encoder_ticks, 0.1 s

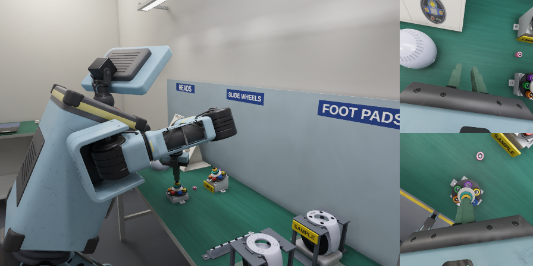R joints 129 14 -109 113 -92 66 54, 403 8 101, 11 10 -99, 71 -70 1, 0. L joints 80 63 -64 136 -132 81 60, 450 246 95, 49 -8 -87, -16 -99 0, 23. Torso joints 410. Base. Camera -129 -927 578, 56 79 -24, 82 -57 1
3518,2205,806,3339,1002,2796,2663,0,2954,2770,1323,3598,550,2964,2726,23,410,0,0,2048

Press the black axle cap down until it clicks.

3504,2199,795,3328,993,2788,2660,0,2958,2770,1325,3594,555,2964,2722,23,408,0,0,2048
